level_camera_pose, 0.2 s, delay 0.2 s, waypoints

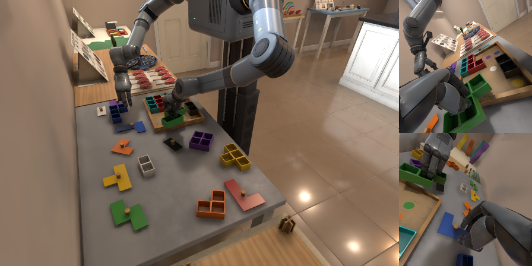R -339 555 975, 0 100 -1, 17 -1 -99, 15, tips 17 31 123, 25 63 125, 6 63 125, -13 40 66. L -116 570 898, -6 100 7, 66 10 -75, 0, tips 16 -38 123, 24 -54 125, 6 -54 124, -13 -42 57. Base. Camera 674, 0 61 80, 100 0 0
R415639494500600499517499401015t500500500i500500500m500500500r500500500 L471642475494600507566510425000t500500500i500500500m500500500r500500500 B500500500

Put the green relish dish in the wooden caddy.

R413639493500600499517499401016t500499500i500501500 L462645489496599509540510409000t506468484i498519491m500515491r500501500 B500500499
